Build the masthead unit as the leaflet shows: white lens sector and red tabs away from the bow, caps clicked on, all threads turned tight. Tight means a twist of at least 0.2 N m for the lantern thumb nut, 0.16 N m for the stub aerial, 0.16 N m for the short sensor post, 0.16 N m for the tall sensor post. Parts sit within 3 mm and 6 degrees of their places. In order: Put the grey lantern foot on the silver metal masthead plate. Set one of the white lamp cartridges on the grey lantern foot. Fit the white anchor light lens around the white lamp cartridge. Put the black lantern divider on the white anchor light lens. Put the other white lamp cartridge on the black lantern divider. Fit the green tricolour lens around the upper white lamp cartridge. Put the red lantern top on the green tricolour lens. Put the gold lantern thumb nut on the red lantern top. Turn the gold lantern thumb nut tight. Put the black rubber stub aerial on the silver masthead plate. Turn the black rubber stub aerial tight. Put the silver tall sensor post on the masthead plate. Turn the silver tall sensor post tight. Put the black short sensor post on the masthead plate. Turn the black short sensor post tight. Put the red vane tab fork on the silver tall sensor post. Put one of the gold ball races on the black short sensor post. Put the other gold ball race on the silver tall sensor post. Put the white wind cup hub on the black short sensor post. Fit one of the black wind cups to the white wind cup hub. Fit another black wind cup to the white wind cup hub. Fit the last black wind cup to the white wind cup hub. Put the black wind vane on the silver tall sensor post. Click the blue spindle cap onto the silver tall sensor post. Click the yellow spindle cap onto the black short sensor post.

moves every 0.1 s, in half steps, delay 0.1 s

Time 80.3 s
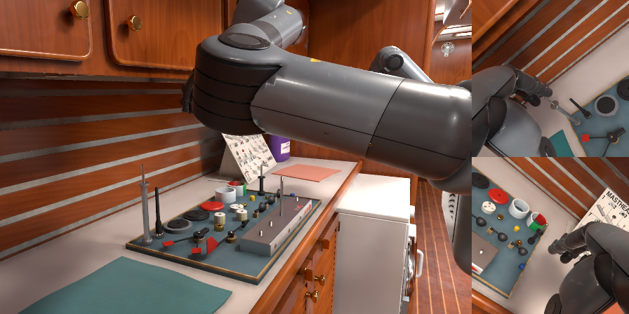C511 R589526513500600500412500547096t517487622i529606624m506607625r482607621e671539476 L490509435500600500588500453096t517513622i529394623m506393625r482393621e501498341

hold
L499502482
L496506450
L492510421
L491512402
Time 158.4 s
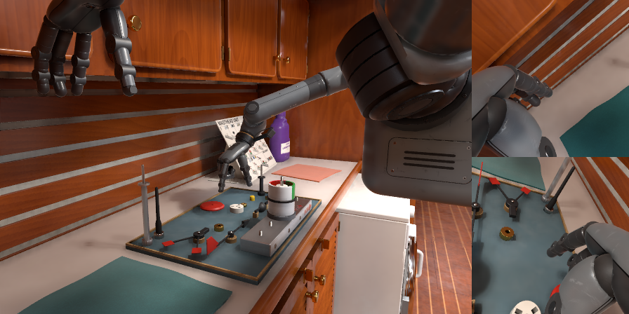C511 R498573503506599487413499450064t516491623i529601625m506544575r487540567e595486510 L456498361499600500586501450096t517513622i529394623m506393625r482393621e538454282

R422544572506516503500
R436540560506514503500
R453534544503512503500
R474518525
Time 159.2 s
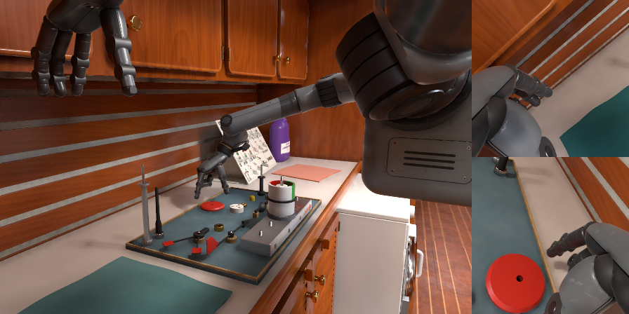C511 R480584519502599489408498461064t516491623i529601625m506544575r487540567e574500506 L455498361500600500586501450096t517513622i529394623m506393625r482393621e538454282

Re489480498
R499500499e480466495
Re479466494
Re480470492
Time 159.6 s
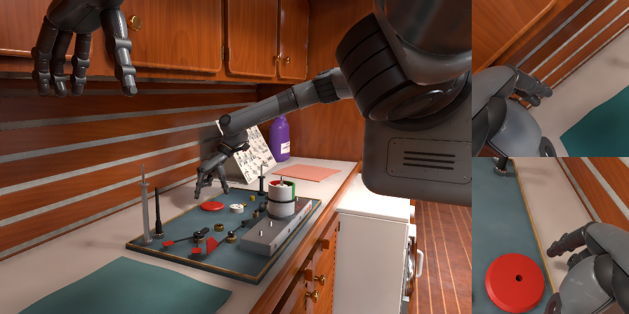C511 R480584519502599489408498461064t516491623i529601625m506544575r487540567e572497506 L455498361500600500586500450096t517513622i529394623m506393625r482393621e538454282

Re478470491
Re477472489
R501500501e474472487 Le499500501
hold
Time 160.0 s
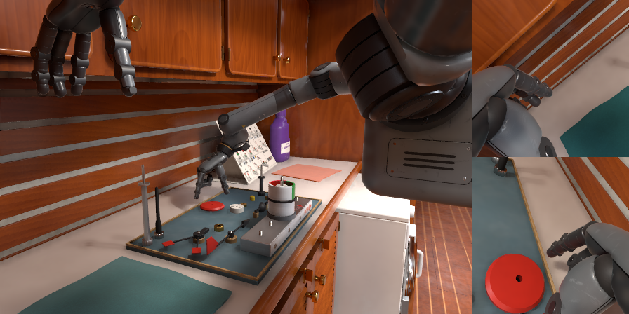C511 R480584519502599489408498462064t516491623i529601625m506544575r487540567e570493505 L455498361500600500586500450096t517513622i529394623m506393625r482393621e538454282

hold
hold
hold
R501502499
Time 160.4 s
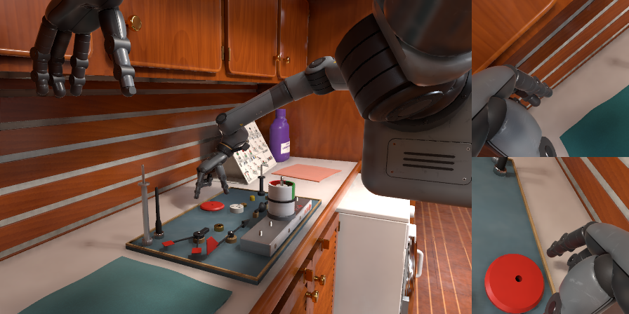C511 R480584519502599489408498462064t516491623i529601625m506544575r487540567e566490503 L455498360500600500586500450096t517513622i529394623m506393625r482393621e538454282

R504504481
R503510465e514494505
R503520465e519508506
R503532476501500499500e510524507
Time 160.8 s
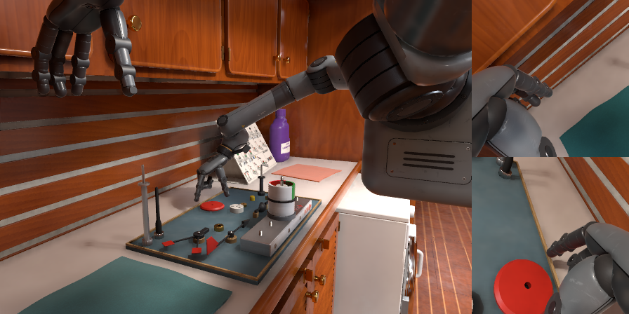C511 R481585515502599489408498461064t516491623i529601625m506544575r487540567e567489503 L455498361500600500586500450096t517513622i529394623m506393625r482393621e538454282

R502530489
R501526496
R500514500
hold
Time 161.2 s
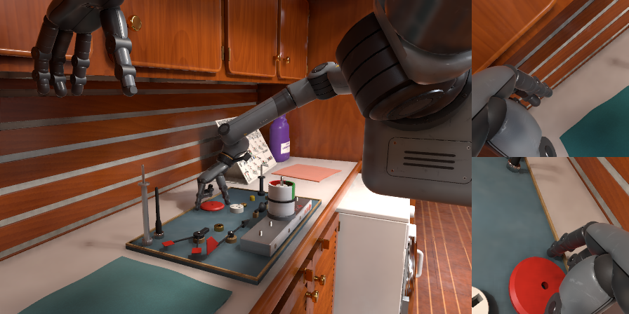C511 R481591512503599489408499461064t517491623i529601625m506544575r487540567e568493504 L455498361500600500586500450096t517513622i529394623m506393625r482393621e538454282

R500500500
hold
hold
R500504500e504506501
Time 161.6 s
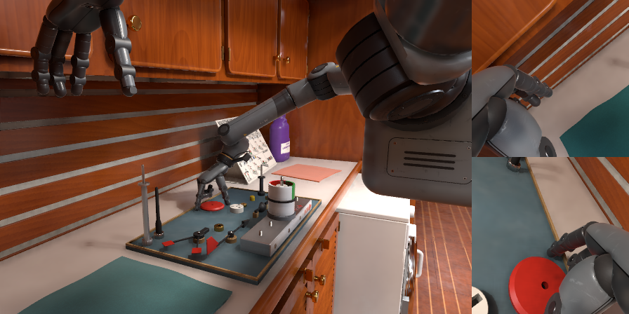C511 R481591512503599490408499461065t517491623i529601625m506544575r487540567e568494504 L455498361500600500586500450096t517513622i529394623m506393625r482393621e538454282

R500506500e506514503
R500500500t500501500e500500500
hold
hold
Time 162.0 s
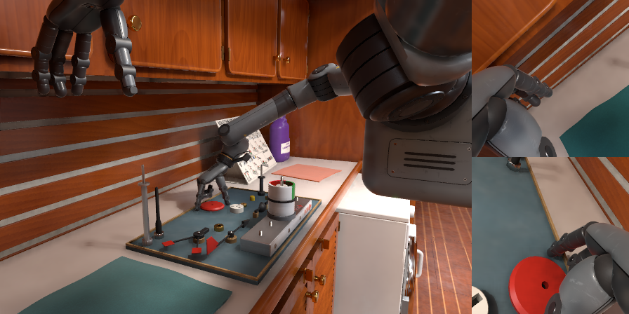C511 R481591512503599490408499461064t517492623i529601625m506544575r487540567e569495504 L456498361499600500586501450096t517513622i529394623m506393625r482393621e538454282

hold
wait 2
Rt500501501i500499500
Rt500507501i499495500
hold
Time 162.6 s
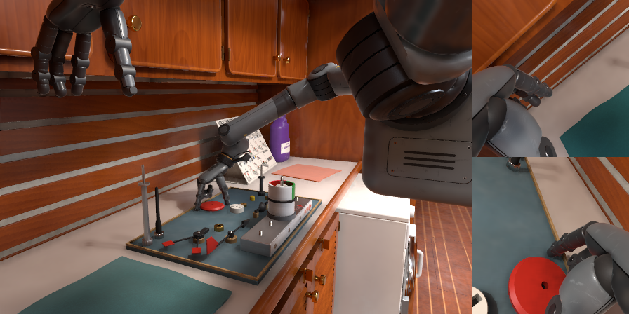C511 R481591512503599490408499461064t517492623i529601625m506544575r487540567e568494504 L455498361500600500586500450096t517513622i529394623m506393625r482393621e538454282

Rt500503500i500495500e506510503
Ri500495500
Ri500495500
Rt500498500i499495500
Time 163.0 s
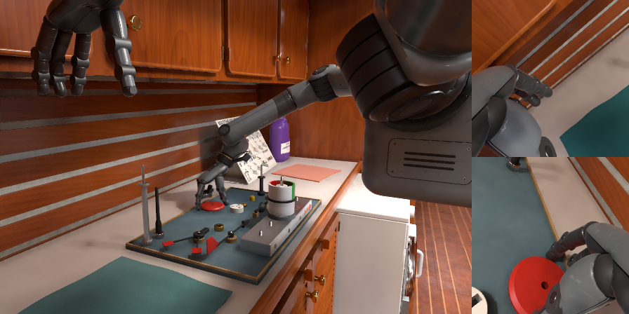C511 R481591512503599490408499461057t517495624i528594625m506544575r487540567e569495504 L455498361500600500586500450096t517513622i529394623m506393625r482393621e538454282

Rt500496499i499495500
Ri499495500
Ri499495500
Ri499494500
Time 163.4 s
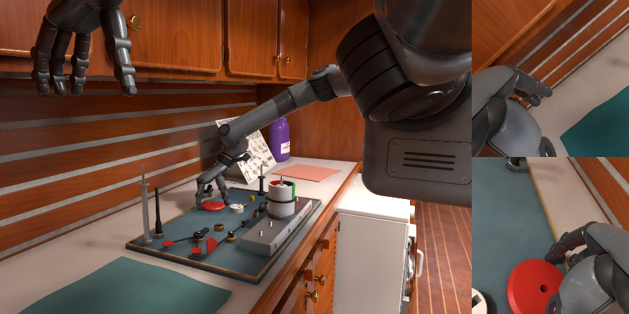C511 R481591512503599490408499461058t517492623i527590625m506544575r487540567e569495504 L455498361500600500586500450096t517513622i529394623m506393625r482393621e538454282

hold
Ri499494500
Ri499494500
hold
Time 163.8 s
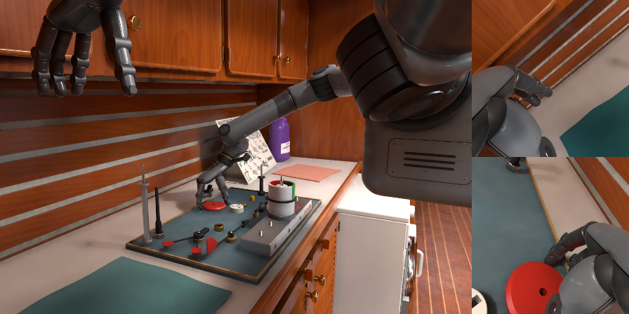C511 R481591512503599489408498461057t516491623i527585625m506544575r487540567e569495504 L455498361500600500586500450096t517513622i529394623m506393625r482393621e538454282

Rt501507502
Rt500515503i499489499m500500498r500500498
Rt501522503i499482498m500500497r500500497
Ri498481498m500500497
R500502500i498480498m500500497r500500497
Rm500500497r500500497
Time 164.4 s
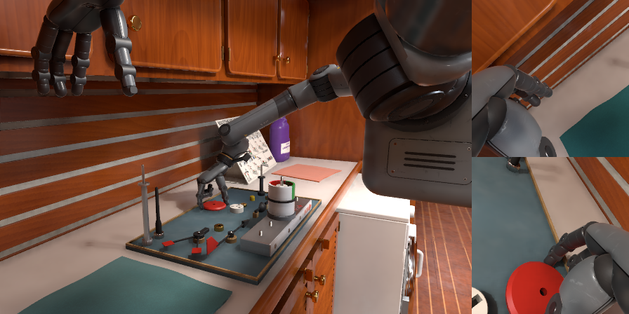C511 R481591512503599489408499461052t516495624i527584625m506544572r487540564e569495504 L456498361500600500586501450096t517513622i529394623m506393625r482393621e538454282

Rm500500497r500500497e509508503
Rt502519503m500500497r500500497
hold
Rm500500497r500501497
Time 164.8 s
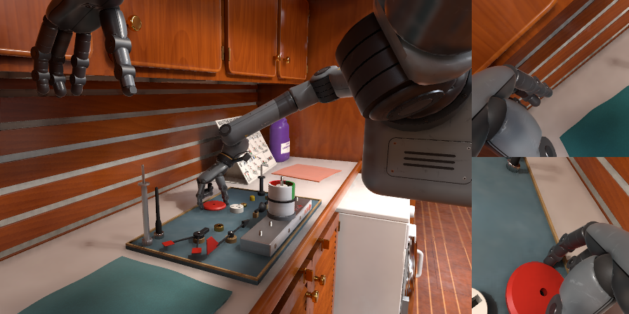C511 R481591512503599490408499461052t515495624i527584625m506544568r487540560e570496505 L455498361500600500586501450096t517513622i529394623m506393625r482393621e538454282

hold
hold
R507478496500496500500m500501498r500501499
R515452487500490500500
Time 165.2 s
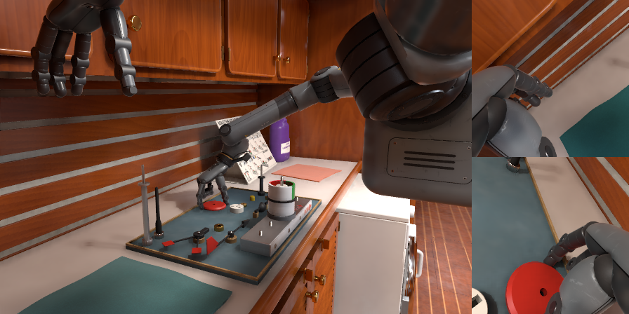C511 R481591512503599490408499461053t515494624i527584625m506544565r487541557e570496505 L455498361500600500586500450096t517513622i529394623m506393625r482393621e538454282

R530430474500484500500
R550428459500480500500
R562430448500476500500e561438511
R569434441500474500500t503519502r500501499
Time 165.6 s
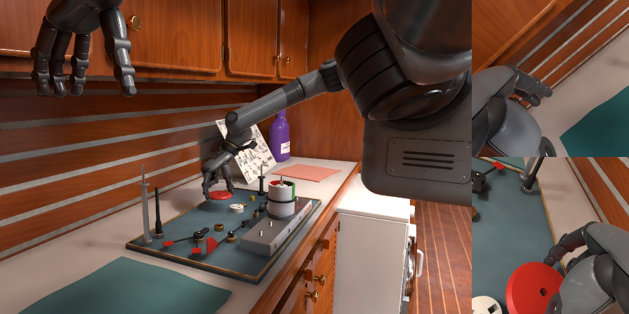C511 R487579507504599490412498452053t515495624i527584625m506545564r487542557e579487508 L455498361500600500586500450096t517513622i529394623m506393625r482393621e538454282

R573438437499474499500
R573440437499474499500
R574438435499474499500
R573440437499476499500e566464491
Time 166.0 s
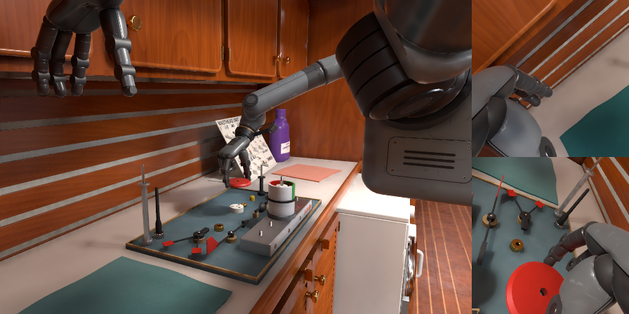C511 R502565494505600492423498436053t516495624i527584625m506545564r486543556e594476509 L455498361500600500586500450096t517513622i529394623m506393625r482393621e538454282

R567444443499476499500
R560450447500478497500
R548464457500482497500
R536478470499488499500
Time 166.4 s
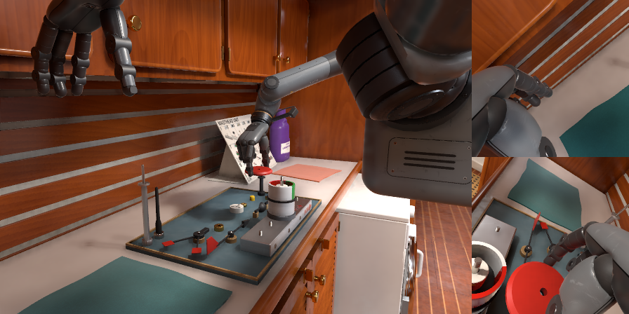C511 R517554482506600493435499424053t516495624i527584625m506545564r486543556e608470506 L456498361500600500586500450096t517513622i529394623m506393625r482393621e538454282

R519490485
R504496496499498499500t504518503
hold
hold
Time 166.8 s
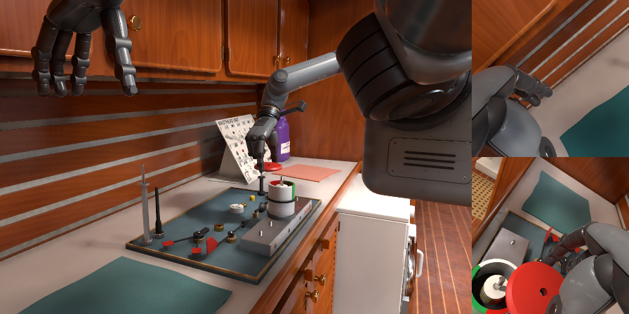C511 R522551478507600493439499421053t516495624i527584625m506545564r486543556e612470505 L456498361500600500586500450096t517513622i529394623m506393625r482393621e538454282

R515500487
R533500473
R540500469
R537502472t501519502
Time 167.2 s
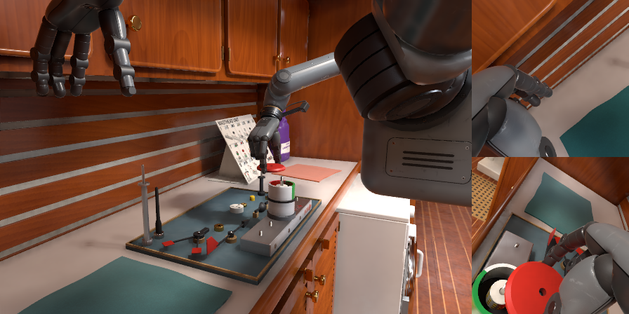C511 R525551475507599493439499421053t517494624i527583625m506545564r486543556e615470505 L455498361500600500586500450096t517513622i529394623m506393625r482393621e538454282

R525508479
R514512488
R504510496
hold
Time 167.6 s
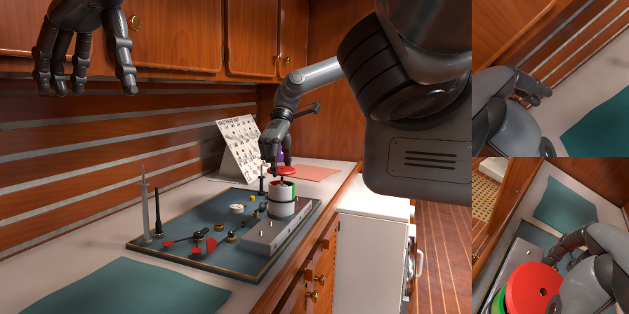C511 R530552470507599493439499421053t516495624i527583625m506545564r486543556e620470504 L456498361500600500586501450096t517513622i529394623m506393625r482393621e538454282

hold
hold
hold
R500500500
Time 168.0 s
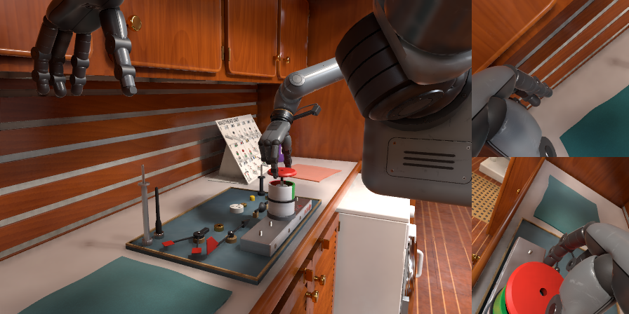C511 R530553470507599493439499421053t516495624i527583625m506545564r486543556e619470504 L455498361500600500586500450096t517513622i529394623m506393625r482393621e538454282

R500504500
R500508500
R500510500
R500510500
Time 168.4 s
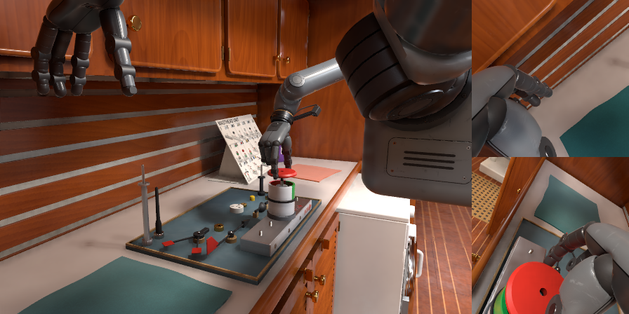C511 R530554470507599493439499421053t516495624i527583625m506545564r486543556e619470504 L455498361500600500586500450096t517513622i529394623m506393625r482393621e538454282

R500512500
R500512500
R501512499
R501510499
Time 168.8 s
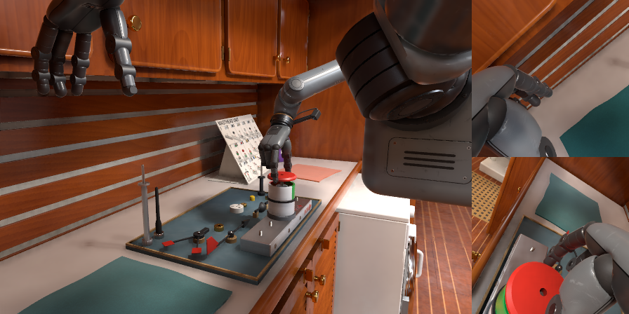C511 R530556470507599493439499421053t516494624i527583625m506545564r486543556e618471504 L455498361500600500586500450096t517513622i529394623m506393625r482393621e538454282

R500510500
R500510500
R500512500
R500512500
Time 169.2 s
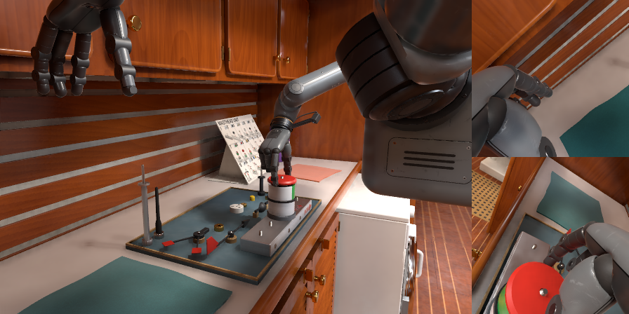C511 R530559470507599493439499421053t516494624i527583625m506545564r486543556e617471505 L455498361500600500586500450096t517513622i529394623m506393625r482393621e538454282

hold
R500498500
hold
R500500500
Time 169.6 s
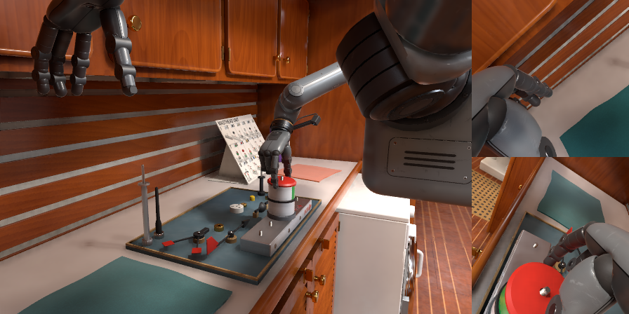C511 R530560470507599493439499421053t516494624i527583625m506545564r486543556e617472505 L456498361499600500586501450096t517513622i529394623m506393625r482393621e538454282

hold
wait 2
Rt502515502i498484498
Rt501506501i500494500
Rt500499500i500501500
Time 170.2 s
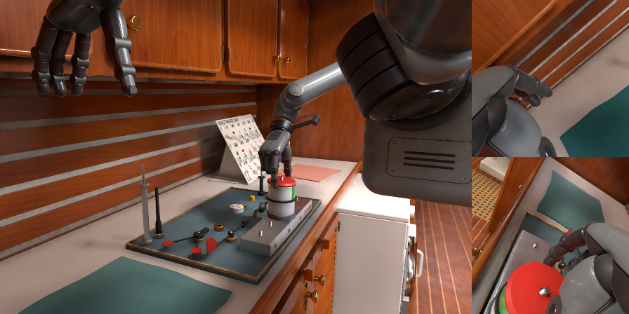C511 R530560470507599493439499421053t516494623i527583625m506545564r486543556e617472505 L455498361500600500586500450096t517513622i529394623m506393625r482393621e538454282

Rt500499500
Rt500499500i500502500
Rt500499500i500502500
Rt501496499i501506500m500500501r500500501
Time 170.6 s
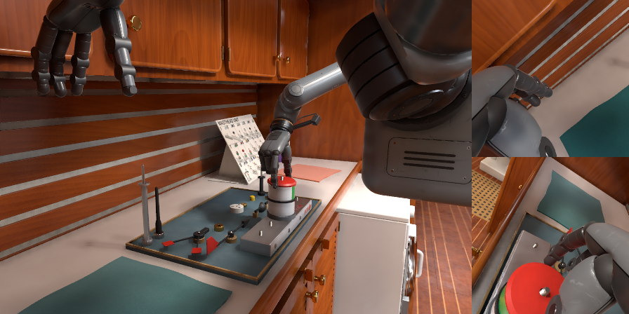C511 R530560470507599493439499421057t516491623i527586625m506545564r486543556e617472505 L455498361500600500586500450096t517513622i529394623m506393625r482393621e538454282

Rt501495499i501513500m500499505r500499505
Rt501497499i501512500m500498507r500497506
Rm500499507r500498507
Rt500502501m500500506r500499505
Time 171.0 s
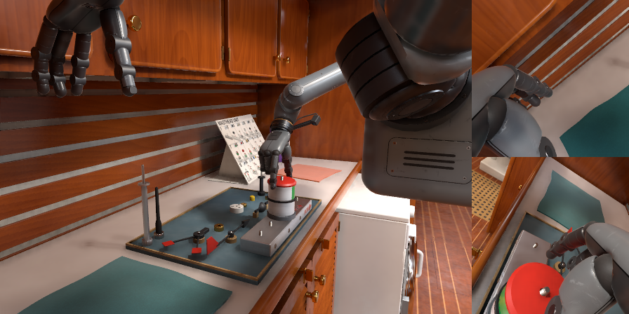C511 R530560470507599493439499421067t517487622i528599625m506543570r487541561e617472505 L455498361500600500586500450096t517513622i529394623m506393625r482393621e538454282

Rt500503501m500501504r500500504
R500498500t500504501
R500476500t500504501
R500454500r500500501
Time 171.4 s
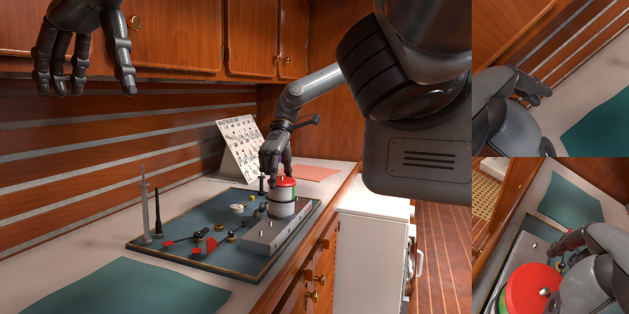C511 R531559470507599493439499421065t517490623i528600625m506544574r487540566e617472505 L455498361500600500586500450096t517513622i529394623m506393625r482393621e538454282

R501462499t500502501
hold
R500498500
hold
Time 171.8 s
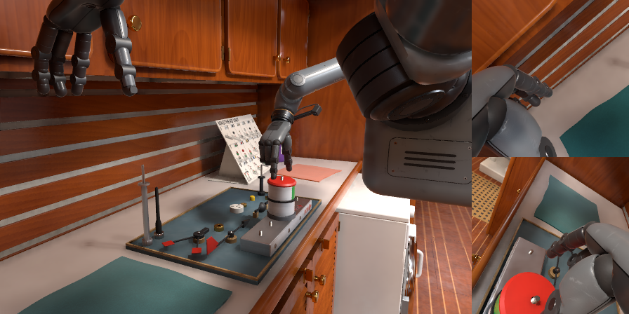C511 R531553470507599493439499421062t517493624i528600625m506544574r487540567e620470504 L456498360500600500586501450096t517513622i529394623m506393625r482393621e538454282

hold
hold
Rm500500501
Rt500499500i500502500m500501510
Rt500497499i500504499m500512531
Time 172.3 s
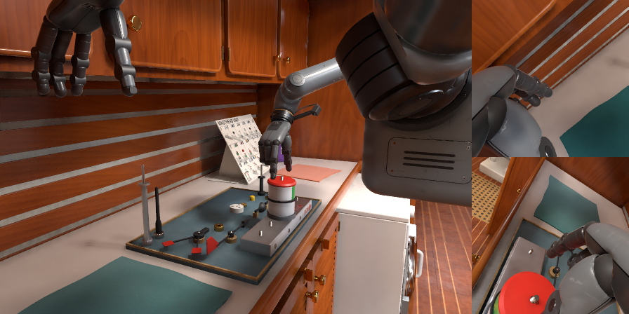C511 R531553470507599493439499421062t517493624i528600625m506544575r487540567e620470504 L455498361500600500586500450096t517513622i529394623m506393625r482393621e538454282

Rt500495499i501505499m500541546
Rt500495499i500504499m500553538
Rm500545517
Rm500526501
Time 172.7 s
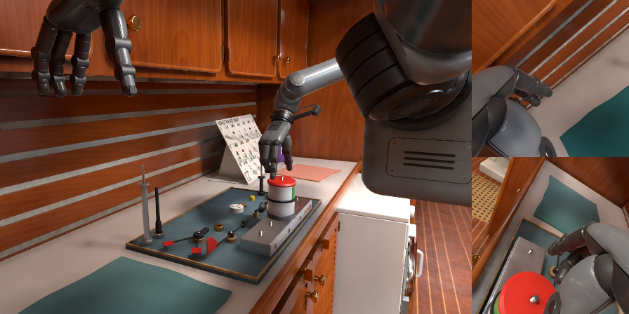C511 R531553470507599493439499421087t517489622i529605624m506579623r487540567e620470504 L455498361500600500586500450096t517513622i529394623m506393625r482393621e538454282

Rm500513499
hold
R492500500501492501500t500504501i500495501m500493500
R474498498501478501500t500510502i499490501m500489500
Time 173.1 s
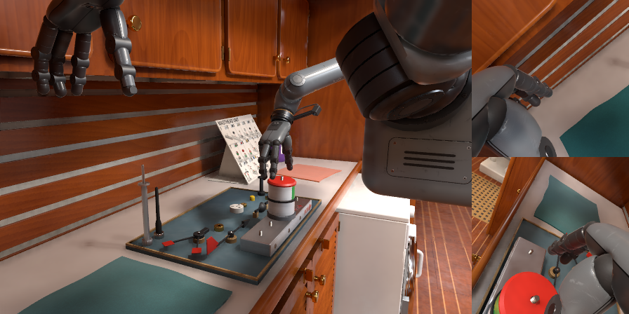C511 R531553470507599493439499421096t517487622i529605624m506606625r487540567e620470504 L455498361500600500586500450096t517513622i529394623m506393625r482393621e538454282

R456504494501464501500t500513501i499490500m500489499
R438520494503452503500t500514501i499492499m500489500
R425534493503444503500t500511500i499492499m500488500
R420540491502440504500t500512500i499489500m500488501e360528503
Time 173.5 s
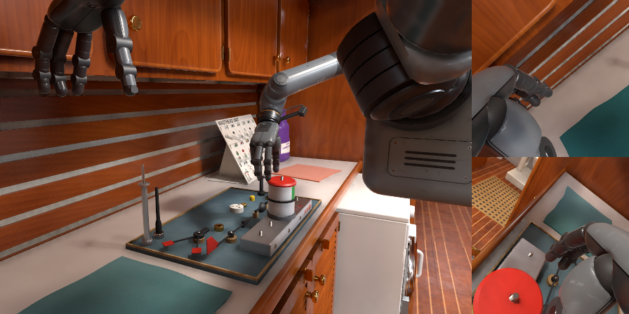C511 R522554470507600496460499408075t517501624i528592625m506593624r487540567e605472507 L456498361499600500586501450096t517513622i529394623m506393625r482393621e538454282

R420540491502440504500t500512500i499489500m500488500
R422540493502438504500t500511500i499489500m500495500
R425542490502438504500t500502500i500495500m500494500
R426546491500438506500t500502500i500496500
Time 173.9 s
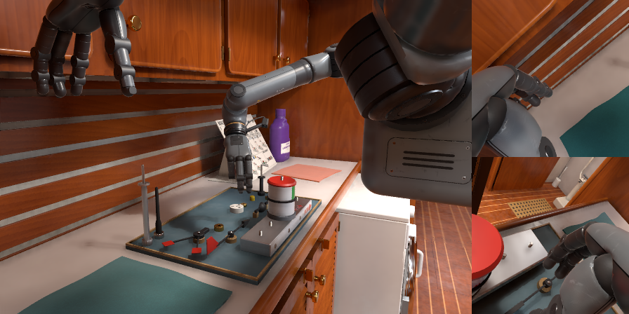C511 R505563468506600499505499400047t517515624i526579625m506579625r487540567e576480506 L455498361499600500586501450096t517513622i529394623m506393625r482393621e538454282

R432552494500440506500t500498500i500499500m500499500e394552447
R439560495499440504500t500504499i500496499m500499499r500500499e403554437
R453558497502446504500t500501500i500499500m500499500r500499500e423550439
R473554497502456504500t500504500i500498500m500497500r500499500e447540451
